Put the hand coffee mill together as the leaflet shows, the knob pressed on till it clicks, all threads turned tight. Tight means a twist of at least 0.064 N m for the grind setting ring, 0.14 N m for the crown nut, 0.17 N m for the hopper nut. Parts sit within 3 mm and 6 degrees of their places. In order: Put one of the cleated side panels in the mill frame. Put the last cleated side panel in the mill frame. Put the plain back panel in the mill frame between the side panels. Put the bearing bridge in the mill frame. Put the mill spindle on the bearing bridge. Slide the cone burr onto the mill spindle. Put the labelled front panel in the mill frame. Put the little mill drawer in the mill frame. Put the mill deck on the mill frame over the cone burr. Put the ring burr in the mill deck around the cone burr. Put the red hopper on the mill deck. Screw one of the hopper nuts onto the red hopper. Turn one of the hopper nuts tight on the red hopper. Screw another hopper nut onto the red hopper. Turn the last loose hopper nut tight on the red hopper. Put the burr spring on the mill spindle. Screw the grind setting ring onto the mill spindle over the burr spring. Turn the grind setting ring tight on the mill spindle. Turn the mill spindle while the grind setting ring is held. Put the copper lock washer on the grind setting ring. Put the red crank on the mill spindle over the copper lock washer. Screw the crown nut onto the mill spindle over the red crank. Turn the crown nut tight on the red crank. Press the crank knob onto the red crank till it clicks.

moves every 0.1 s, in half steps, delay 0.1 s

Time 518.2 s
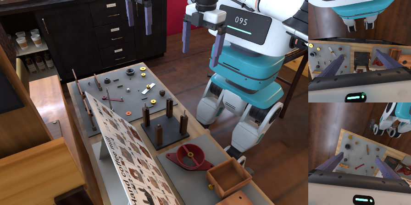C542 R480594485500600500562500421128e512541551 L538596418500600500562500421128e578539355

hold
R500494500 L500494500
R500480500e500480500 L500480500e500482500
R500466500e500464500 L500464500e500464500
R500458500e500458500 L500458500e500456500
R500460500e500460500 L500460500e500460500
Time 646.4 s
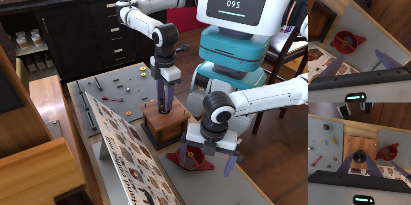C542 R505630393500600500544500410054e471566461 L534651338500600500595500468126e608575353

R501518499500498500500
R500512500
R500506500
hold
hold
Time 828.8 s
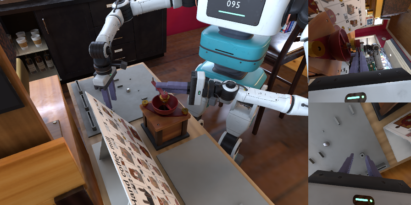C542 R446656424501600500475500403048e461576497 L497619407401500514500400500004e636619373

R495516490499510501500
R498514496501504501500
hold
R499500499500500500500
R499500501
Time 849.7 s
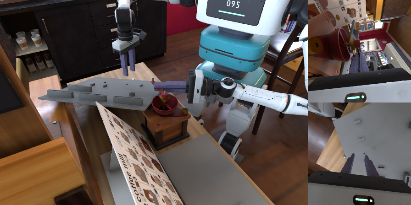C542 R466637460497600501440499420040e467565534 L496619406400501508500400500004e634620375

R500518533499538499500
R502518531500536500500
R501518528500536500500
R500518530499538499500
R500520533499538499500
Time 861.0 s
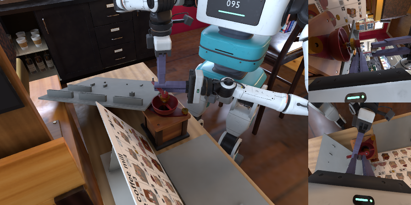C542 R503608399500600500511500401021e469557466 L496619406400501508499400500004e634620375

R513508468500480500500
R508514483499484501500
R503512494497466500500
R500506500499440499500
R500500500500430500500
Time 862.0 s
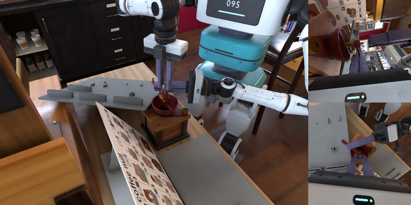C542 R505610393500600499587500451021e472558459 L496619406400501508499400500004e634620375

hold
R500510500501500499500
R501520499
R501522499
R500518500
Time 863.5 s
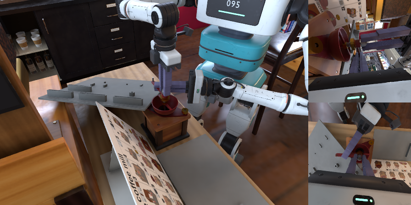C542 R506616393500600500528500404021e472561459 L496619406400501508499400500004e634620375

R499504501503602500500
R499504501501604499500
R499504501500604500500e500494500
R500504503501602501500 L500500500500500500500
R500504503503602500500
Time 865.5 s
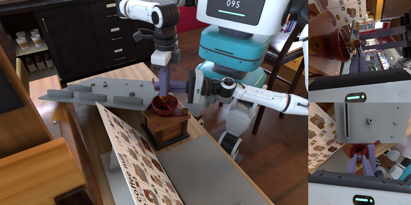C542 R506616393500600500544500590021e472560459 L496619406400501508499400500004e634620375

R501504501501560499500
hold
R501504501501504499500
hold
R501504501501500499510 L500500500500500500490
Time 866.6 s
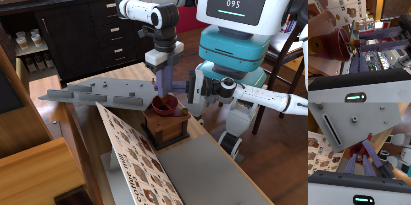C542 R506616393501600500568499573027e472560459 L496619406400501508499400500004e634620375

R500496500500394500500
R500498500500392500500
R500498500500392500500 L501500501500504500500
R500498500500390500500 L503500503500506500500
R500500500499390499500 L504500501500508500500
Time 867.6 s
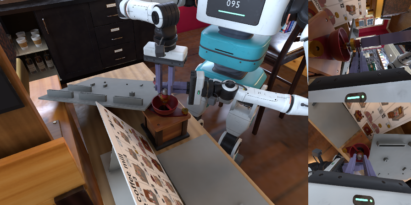C542 R506616393500600500403500526027e472560459 L497619407401501514499400500004e635618373

R500500500501392499500
R500500500500392497500
R500500500499392499500
R500500500500390500500
R500500500500390500500
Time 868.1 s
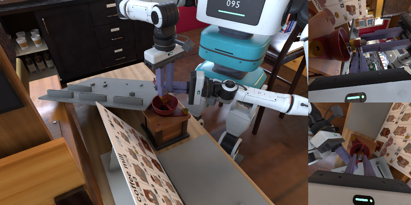C542 R506616393500600500429500430027e472561459 L497619407401501514499400500004e635618373

R500500500500392500500
R500500500500392500500
R500500500500390500500
R500500500501390499500
R500500500501392499500
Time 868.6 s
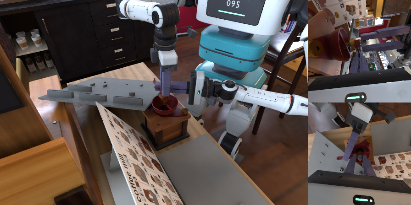C542 R506615393500600500525500403027e472561459 L497619407401501514499400500004e635618373

R500500500500392500500
R500500500499390499500
R500500500500390500500
R500500500500392500500
R500500500500392500500
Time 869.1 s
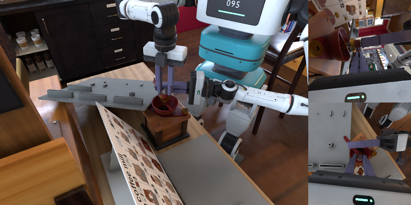C542 R506616393500600500596500473027e472561459 L497619407401501514499400500004e635618373

R500500500500398500500
R500502500500438500500
R500500500500480500500
R500500500
R500500500500500500473
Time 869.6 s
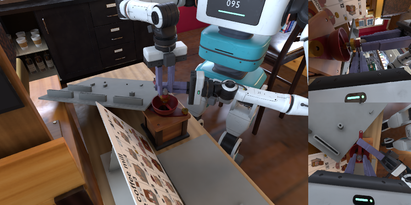C542 R506616393500600500595500531027e472561459 L497619407401501514499400500004e635618373

hold
hold
hold
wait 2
R500500500500508500500
R500502500500544500500
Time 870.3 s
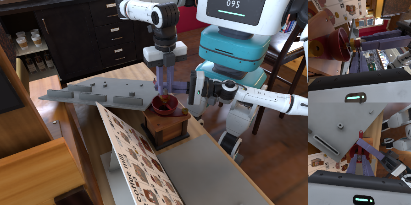C542 R506616393500600500595500531020e472561459 L497619407401501514499400500004e635618373

R500502500500582500500
R500504500500598500500
R500506500500600500500
R499506499501602501500
R497506500503602500500
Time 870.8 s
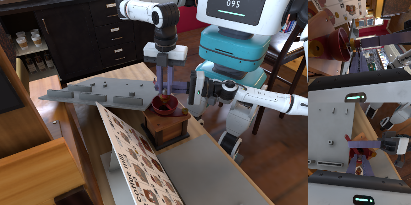C542 R506616393500600500592500462020e472561459 L497619407401501514499400500004e635618373

R497506500500602500500
R499506501500602500500
R499506501501602501500
R499506501501602501500
R499506501501602501500
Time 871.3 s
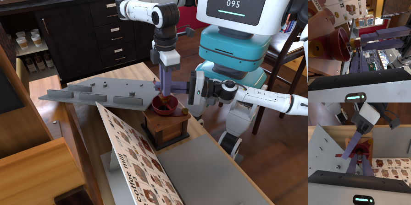C542 R506616393500600500520500402020e472561459 L497619407401501514499400500004e635618373

R497506503500602500500e496498502
R497506503500602500500
R497506503503602500500
R499506501503602500500
R499506501503602500500
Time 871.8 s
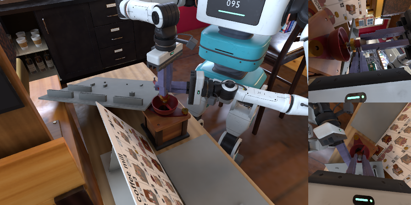C542 R506616393500600500430500428020e472561459 L497619407401501514499400500004e635618373

R500506503500602500500
R500506503500602500500
R500506503501602499500
R500506503503602500500
R500506503503602500500
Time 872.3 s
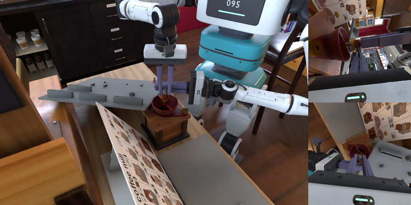C542 R506616393500600500402500518020e472561459 L497619407401501514499400500004e635618373

R500506503501602499500
R500506503501602499500
R500504503503602500500
R501504501503602500500
R501506501501602501500e501496501
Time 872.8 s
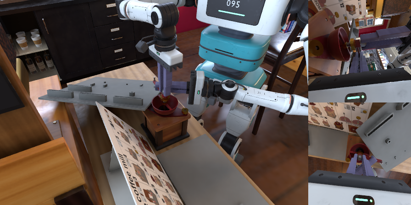C542 R505616393500600500460500592019e472561459 L497619407401501514499400500004e635618373

R501506501501602501500
R500504503501602499500
R500504503501602499500
R501506501501594499500
R501504501503558500500
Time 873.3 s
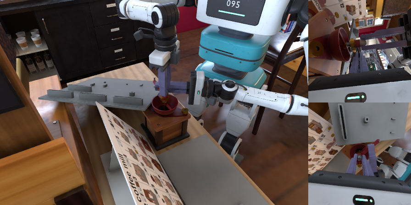C542 R505616393500600499554500584019e472560459 L497619407401501514499400500004e635618373

R501504501503520500500
hold
hold
R501504501501500499510
R501504501501500499508
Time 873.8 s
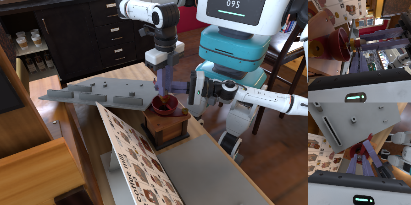C542 R506616393500600500574500567019e472560459 L497619407401501514499400500004e635618373

R501504501501498499500
hold
hold
R500502500
R500500500500492500500
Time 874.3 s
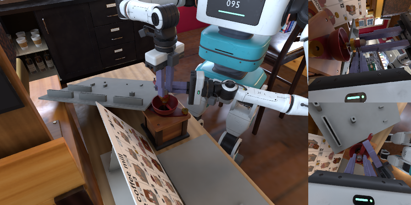C542 R506616393500600500574500567027e472561459 L497619407401501514499400500004e635618373

R500498500500456500500
R500496500500418500500
R500496500500402500500
R500498500499398499500
R500498500499398499500
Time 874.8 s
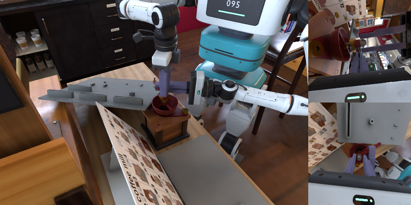C542 R506616393500600501521499598027e472560459 L497619407401501514499400500004e635618373

R500500500500398500500
R500500500500398500500
R500500500500398500500
R500500500500398500500
R500500500500398500500
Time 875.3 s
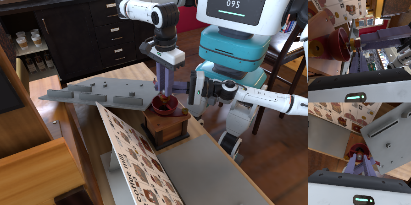C542 R506616393500600501430500572027e472561459 L497619407401501514499400500004e635618373

R500500500500398500500
R500500500499398499500
R500500500500398497500
R500500500500398500500
R501500499500398500500
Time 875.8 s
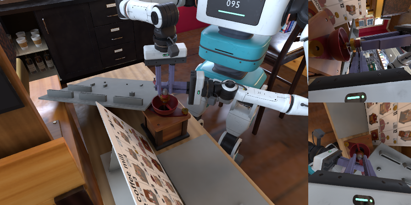C542 R506616393501600500402501482027e472561459 L497619407401501514499400500004e635618373

R500500500500398500500
R500500500500398500500
R500500500500398500500
R500500500501398499500
R500500500501400499500
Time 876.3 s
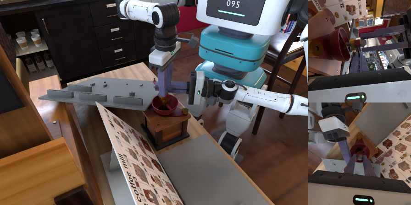C542 R506616393500600500460500408027e472561459 L497619407401501514499400500004e635618373

R500500500499400499500
R500500500499398499500
R500500500500398500500
R500500500500398500500
R500500500500398500500
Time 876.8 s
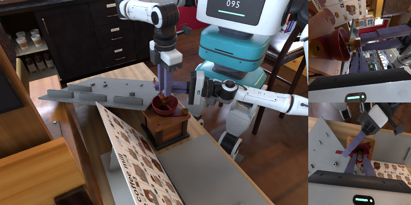C542 R506616393500600500553500415027e472561459 L497619407401501514499400500004e635618373

R500500500500398500500
R500500500500398500500
R500500500500398500500
R500500500500398500500
R500500500500406500500
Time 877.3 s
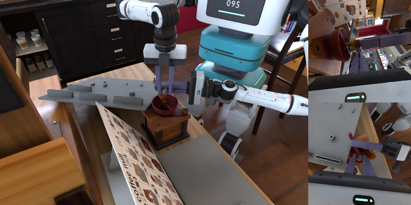C542 R506616393500600500600500497027e472561459 L497619407401501514499400500004e635618373

R500500500500442500500
R500500500500480500500
hold
R500500500500500500473
hold
hold
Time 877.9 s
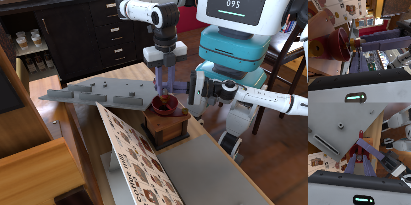C542 R506616393500600500595500532027e472561459 L497619407401501514499400500004e635618373

hold
R500500500500508500500
R500502500500544500500
R500504500500582500500
R500504500500598500500
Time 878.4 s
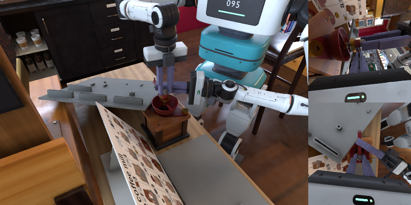C542 R506616393500600500598500518021e472561459 L497619407401501514499400500004e635618373

R500506500500602500500
R499506501501602499500
R499506501503602500500
R497506500503602500500
R499506501501602501500
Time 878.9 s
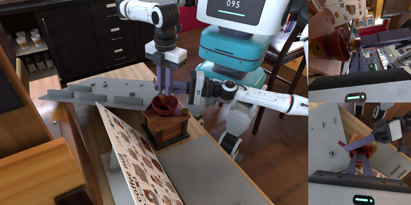C542 R506616393500600500571500430021e472561459 L497619407401501514499400500004e635618373

R499506501501604501500
R499506501501602501500
R497506503501602501500
R497506503501602499500
R497506503501602499500
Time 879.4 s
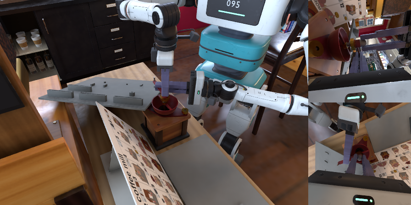C542 R506616393500600500482500402021e472561459 L497619407401501514499400500004e635618373

R497506503503602500500
R499506501503602500500
R500506503503604500500
R499506504503604500500e499496499
R500506503503602500500
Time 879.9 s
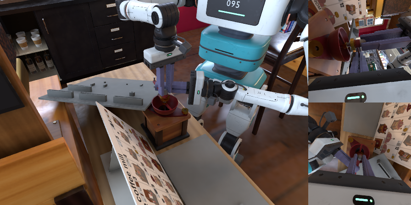C542 R506616393500600499408500460021e472562459 L497619407401501514499400500004e635618373

R500506503503602500500
R500506503503602500500
R500506503501602499500
R500506503501602499500
R500506503501602499500
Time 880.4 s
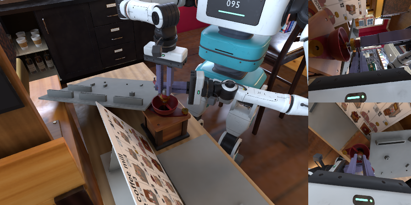C542 R505616393500600500416500554021e472561459 L497619407401500514500400500004e635618373

R501506501501602499500
R501506501501602499500
R501506501501602499500
R501506501501602499500
R501506501501602499500
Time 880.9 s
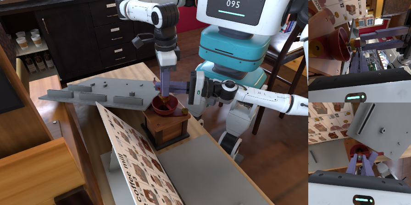C542 R505616393500600500497500600021e472561459 L497619407401500514500400500004e635618373

R501506501503602500500
R501506501503594500500
R501506501501558499500
R501506501501520499500
R501506501501504499500
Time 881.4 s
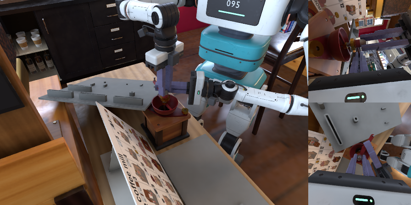C542 R505616393500600500572500569021e472561459 L497619407401500514500400500004e635619374

hold
hold
R501506501501498499510
R501506501501498499506
L500500500499500499500
hold
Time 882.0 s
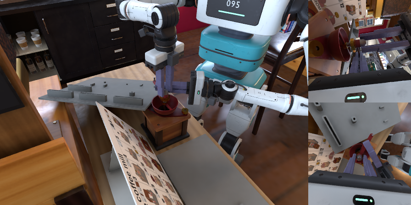C542 R506617393500600500573500568031e472561459 L497619407401500514500400500004e635619373

R500500500500492500500
R500498500500454500500
R500496500500412500500
R500496500500394500500
R500496500500392500500
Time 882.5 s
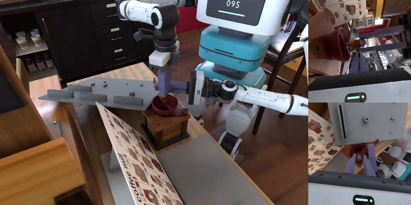C542 R506616393500600500536499593027e472562459 L497619407401501514499400500004e635618373

R500498500500392500500
R500498500500390500500
R500500500500390500500
R500500500499392499500
R500500500499392499500
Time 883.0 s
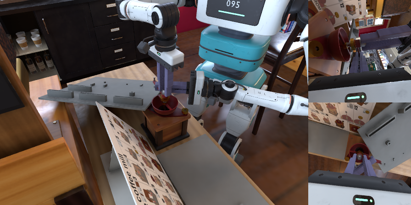C542 R506616393500600501437499578027e472561459 L497619407401501514499400500004e635618373

R500500500500390500500
R500500500500390500500
R500500500500392500500
R500500500500392500500
R500500500500390500500
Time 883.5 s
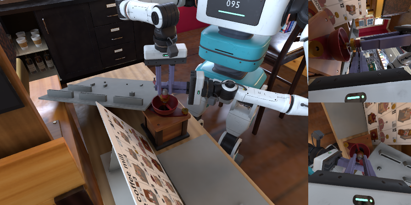C542 R505616393500600500401500485027e472561459 L497619407401501514499400500004e635618373

R500500500501390499500
R500500500501392499500
R503500500499392499500
R501500501499390499500
R500500500500390500500
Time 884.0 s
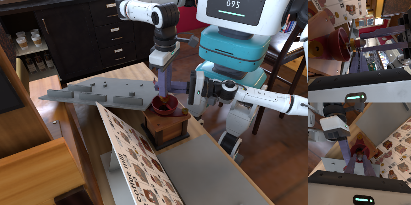C542 R506616393500600500464500407027e472561459 L497619407401501514499400500004e635618373

R500500500500392500500
R500500500500392500500
R500500500500390500500
R500500500500390500500
R500500500500392500500
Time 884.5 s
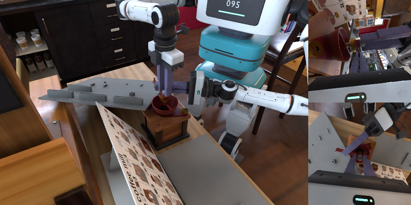C542 R506616393500600500563500422027e472561459 L497619407401501514499400500004e635618373

R500500500500392500500
R500500500500390500500
R500500500500390500500
R500500500500398500500
R500500500500438500500
